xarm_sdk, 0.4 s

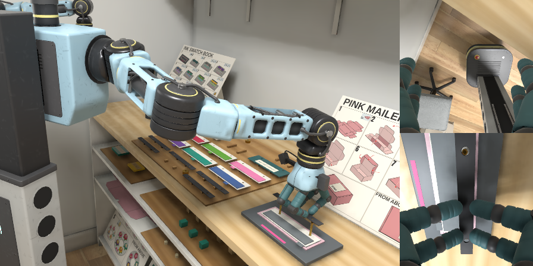R 125 -689 51, 0 1 -100, 86 -51 -1, 6, tips 19 -11 109, 19 11 109, -19 11 109, -19 -11 109. L 416 222 237, 0 0 -100, 0 -100 0, 112, tips 19 66 131, 19 -66 131, -19 -66 131, -19 66 131. Base. Camera -656 -808 538, 83 42 -36, 46 -89 4
right.set_servo_cartesian([124.6, -688.8, 51.4, -179.6, -0.5, 59.3])
right.set_gripper_position(45)
right.move_thumb(18.6, -11.1, 108.9)
right.move_index(18.6, 11.0, 109.0)
right.move_middle(-18.6, 10.9, 109.1)
right.move_ring(-18.6, -11.1, 109.1)
left.set_servo_cartesian([415.6, 221.9, 237.1, -180.0, 0.1, 0.0])
left.set_gripper_position(850)
left.move_thumb(18.6, 66.1, 131.0)
left.move_index(18.6, -66.1, 131.0)
left.move_middle(-18.6, -66.1, 131.0)
left.move_ring(-18.6, 66.1, 131.0)
base.move(0.0, 0.0, 0.0)

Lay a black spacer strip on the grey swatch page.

right.set_servo_cartesian([124.2, -688.9, 45.8, -179.6, -0.5, 59.3])
right.set_gripper_position(0)
right.move_thumb(18.6, -8.7, 107.2)
right.move_index(18.6, 7.1, 106.2)
right.move_middle(-18.6, 6.0, 106.3)
right.move_ring(-18.6, -6.8, 106.3)
left.set_servo_cartesian([415.4, 222.0, 237.2, -180.0, 0.1, 0.0])
base.move(0.0, 0.2, 0.0)
